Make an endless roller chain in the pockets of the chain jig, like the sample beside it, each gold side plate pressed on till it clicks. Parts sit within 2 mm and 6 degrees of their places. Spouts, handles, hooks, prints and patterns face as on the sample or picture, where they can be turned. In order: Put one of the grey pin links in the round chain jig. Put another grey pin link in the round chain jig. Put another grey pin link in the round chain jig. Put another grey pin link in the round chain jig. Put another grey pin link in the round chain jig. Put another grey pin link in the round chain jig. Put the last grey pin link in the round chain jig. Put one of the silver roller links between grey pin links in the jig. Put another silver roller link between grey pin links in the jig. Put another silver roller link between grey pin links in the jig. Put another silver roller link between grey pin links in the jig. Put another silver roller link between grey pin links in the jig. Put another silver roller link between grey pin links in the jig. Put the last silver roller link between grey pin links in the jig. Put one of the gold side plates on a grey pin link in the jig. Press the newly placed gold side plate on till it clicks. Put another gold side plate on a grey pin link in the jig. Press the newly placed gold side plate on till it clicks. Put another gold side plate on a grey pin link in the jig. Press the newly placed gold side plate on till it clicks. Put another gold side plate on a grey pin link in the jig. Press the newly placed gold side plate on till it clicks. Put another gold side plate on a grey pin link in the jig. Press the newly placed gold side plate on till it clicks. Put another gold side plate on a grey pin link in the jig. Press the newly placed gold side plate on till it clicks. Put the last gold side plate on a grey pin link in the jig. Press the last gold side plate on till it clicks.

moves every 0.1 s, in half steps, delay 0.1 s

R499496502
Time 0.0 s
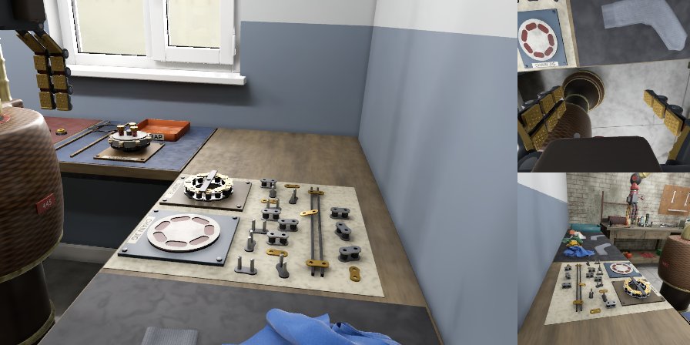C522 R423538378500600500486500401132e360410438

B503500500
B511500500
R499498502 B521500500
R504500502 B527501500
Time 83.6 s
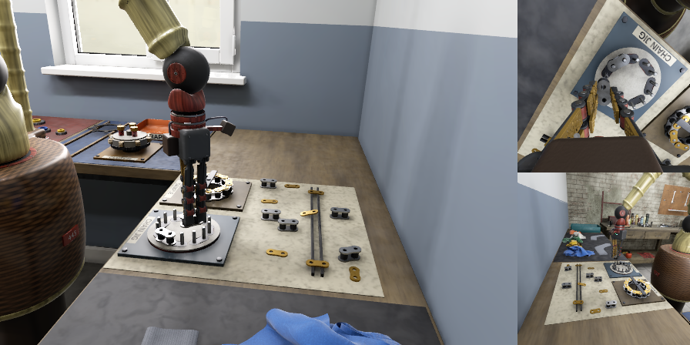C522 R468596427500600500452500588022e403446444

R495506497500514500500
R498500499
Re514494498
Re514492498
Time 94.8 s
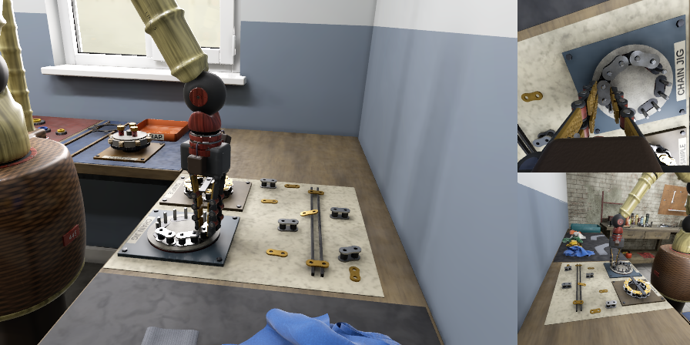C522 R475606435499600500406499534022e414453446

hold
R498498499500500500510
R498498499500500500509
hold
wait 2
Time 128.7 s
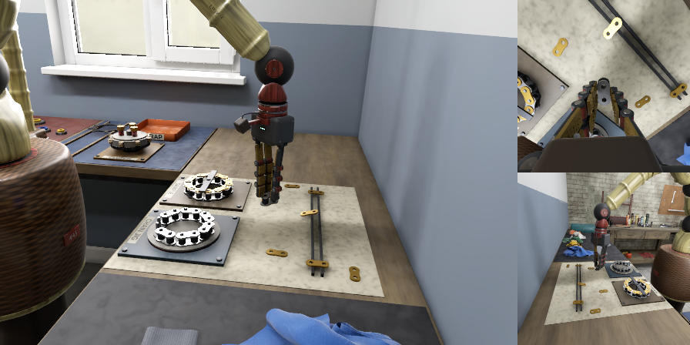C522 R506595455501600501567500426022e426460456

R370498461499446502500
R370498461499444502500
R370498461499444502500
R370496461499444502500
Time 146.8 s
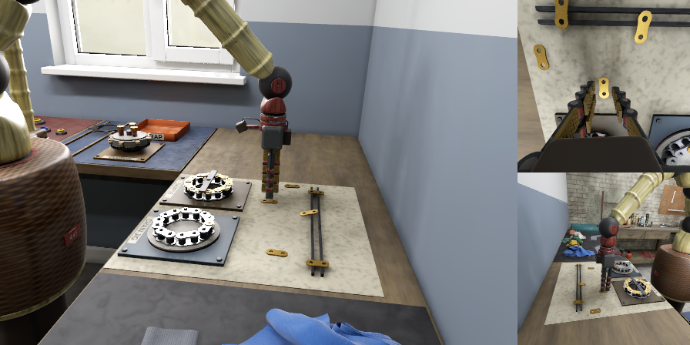C522 R511608488500600500494500400030e432469473

R499498497
R498498499500500500500
hold
hold
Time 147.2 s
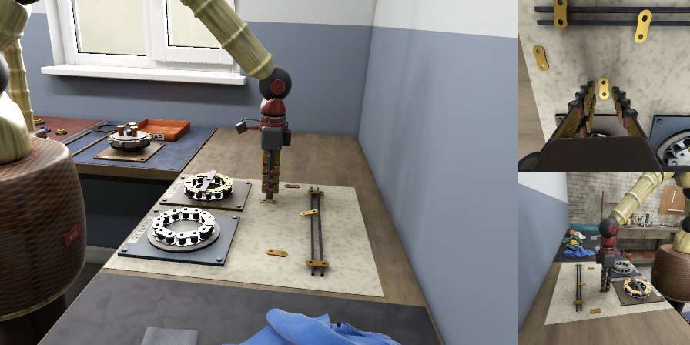C522 R511609488500600501494501400030e433470472

R497508496
R497520496
R499524497
R500516500
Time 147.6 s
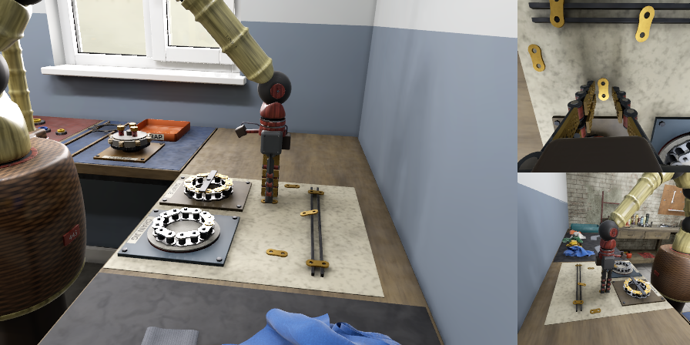C522 R511612488500600501494501400030e434471473

hold
hold
hold
R496500498502500501470
hold
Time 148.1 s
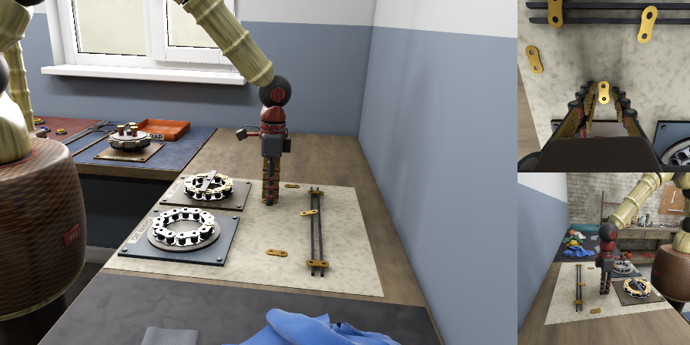C522 R511613488500600500494500400030e434472473

hold
hold
hold
hold
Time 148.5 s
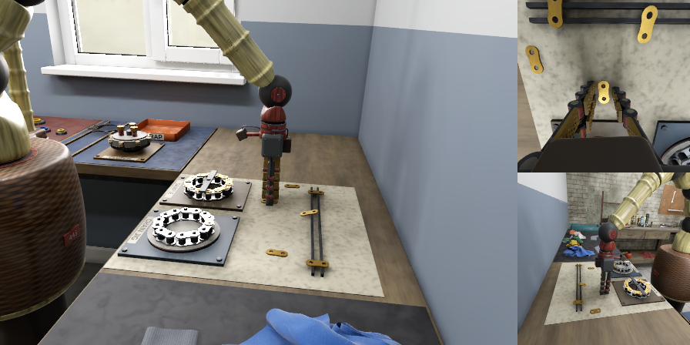C522 R511613488500600501494501400029e435473473

hold
hold
hold
hold
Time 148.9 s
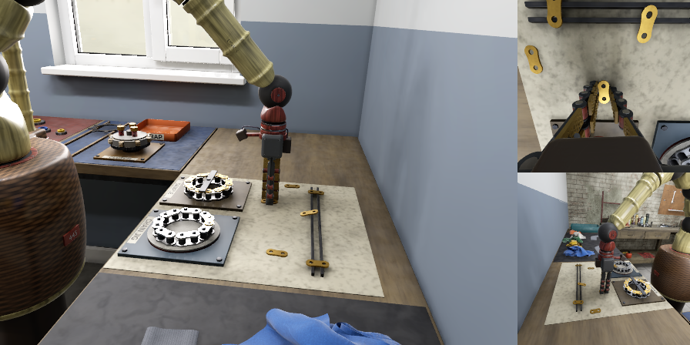C522 R511613488500600501494501400020e435473473

hold
hold
R496492498
R494480495500498500500
R484454482500488500500
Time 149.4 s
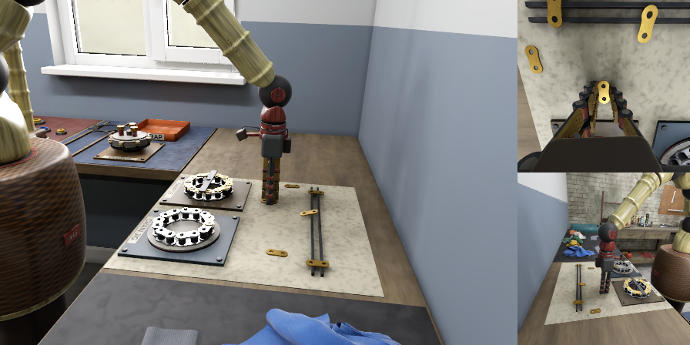C522 R511613488500600501494501400020e435472473

R475430464501476498500
R457418436501468498500
R440424412500464500500
R430446396499462502500
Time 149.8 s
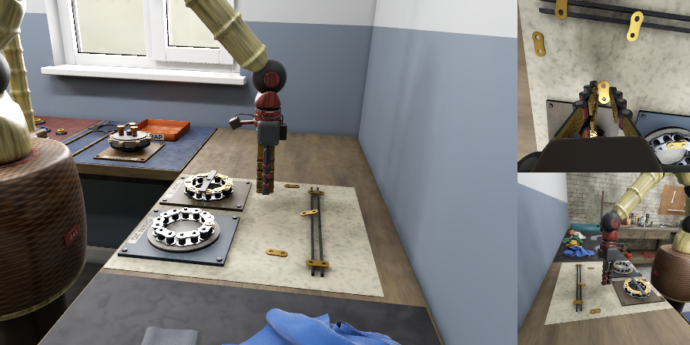C522 R506602481501600501508501400020e427462468

R426472390498460504500
R425490387496460503500
R422498388497462501500
R422500388497462501500
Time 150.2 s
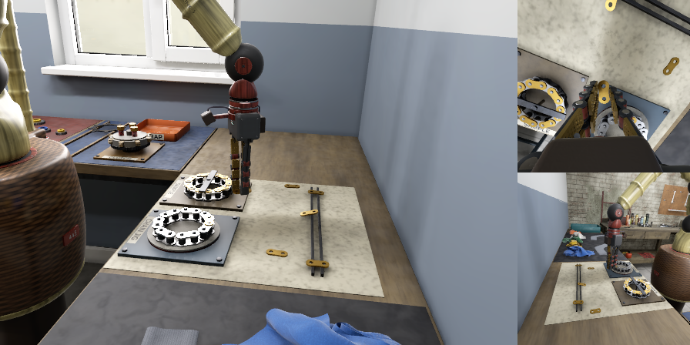C522 R492594459500600502536501407020e415452457

R423504391499460502500
R435512403499460502500
R446522422497464501500
R467528449497474501500
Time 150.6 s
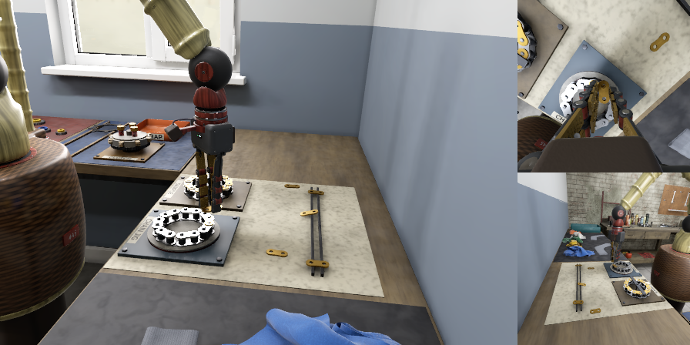C522 R477596437500600502560502420020e407449448

R480528473497484501500
R494518490497492501500
R496508498
hold
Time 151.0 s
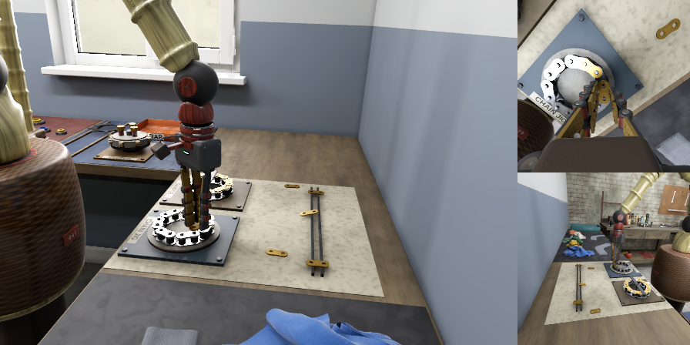C522 R472601430499600501571501429020e408450444

hold
hold
hold
R499504497
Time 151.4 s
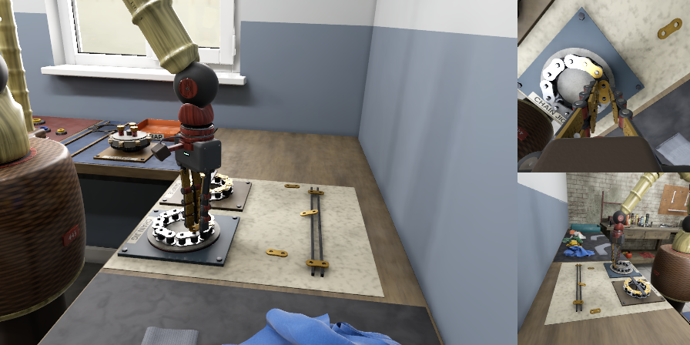C522 R472602430499600500571501429020e408451444

R498508499
R498508499
R498506499
hold
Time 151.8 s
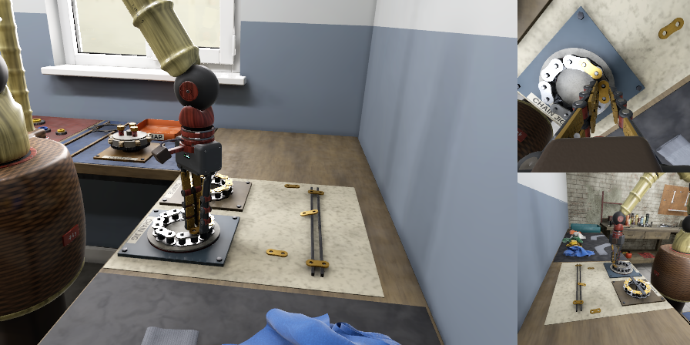C522 R472603430499600500571501429020e409451444

hold
hold
R497504501
hold
R498506499
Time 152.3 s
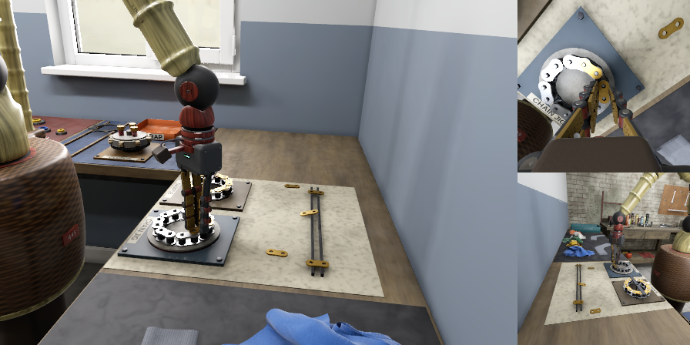C522 R472603430499600500571501429020e410451444

R496506498
hold
hold
R496504498
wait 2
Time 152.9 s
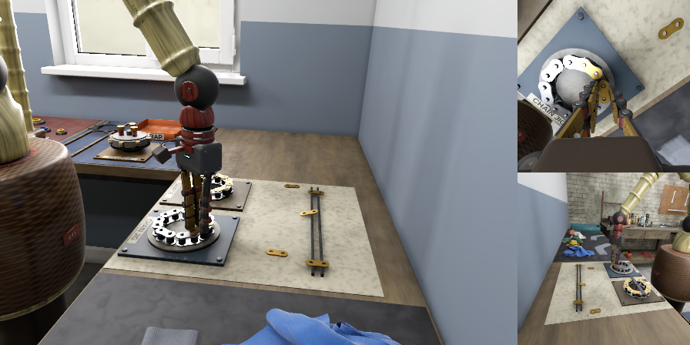C522 R472603430499600500571501429020e410451444

hold
R496506498
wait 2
R496502498
R496496498
R496492498
R496488498
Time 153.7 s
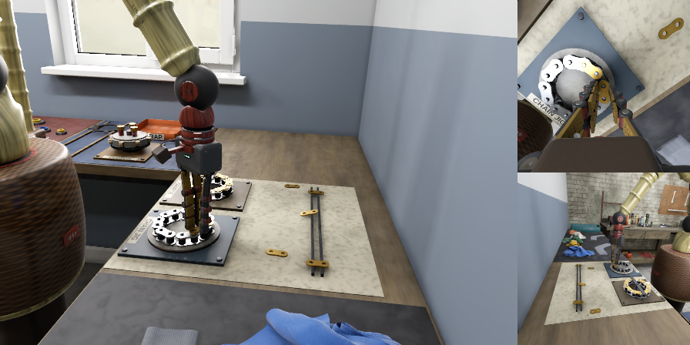C522 R472603430499600500571501429020e409451444

hold
hold
hold
hold
R500500500
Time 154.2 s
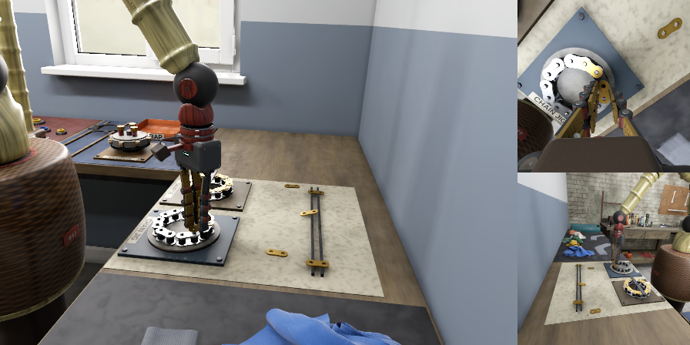C522 R472602430499600500571501429020e408451444

R500502500
R498504499
R498506499
hold
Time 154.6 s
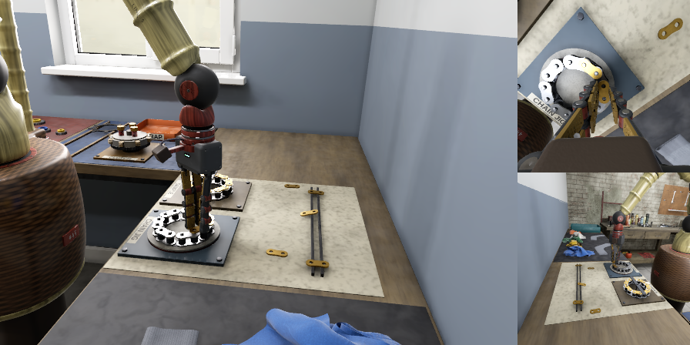C522 R472603430499600500571501429020e409451444

R498506499
hold
hold
R496504500
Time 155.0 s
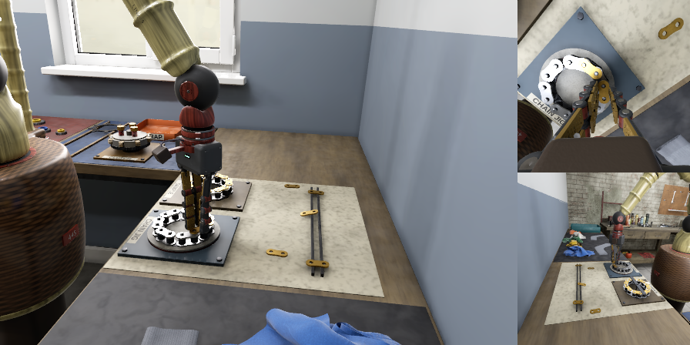C522 R472603430499600500571501429020e410451444

hold
hold
R498506499
hold
hold
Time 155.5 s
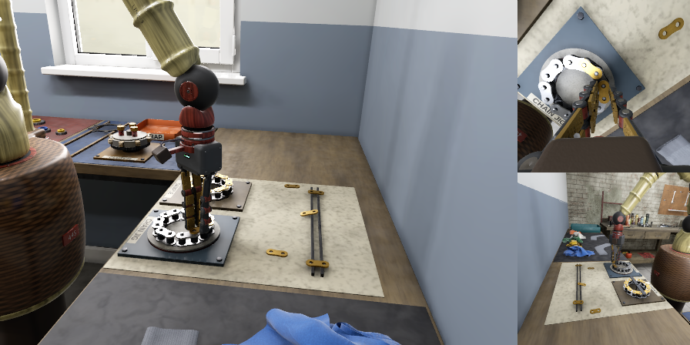C522 R472603430499600500571501429020e410451444

R496504498
hold
hold
R498506499
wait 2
R498502499
R498496499
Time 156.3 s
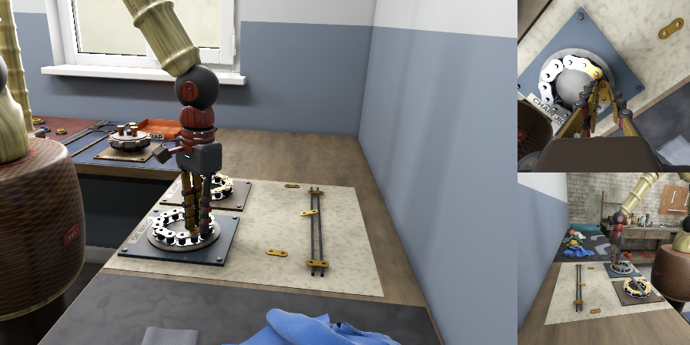C522 R472603430499600500571501429020e410452444

R498492499
R498490499
R496490498
hold
